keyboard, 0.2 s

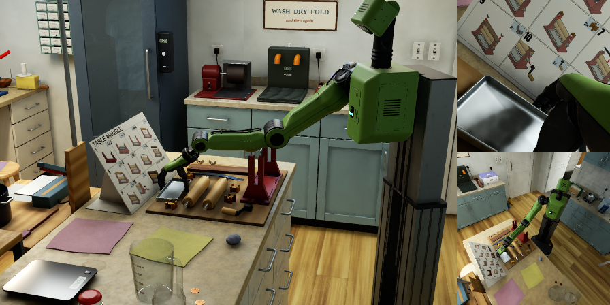R -218 859 1988, -2 100 1, -98 -2 21, 86, tips 15 -4 124, 21 96 126, 4 98 125, -12 98 121. Base. Camera 889, 0 34 94, 100 1 0

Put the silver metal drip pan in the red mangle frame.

> x10 index 0 2 0 middle 0 -2 0 ring 0 -2 0
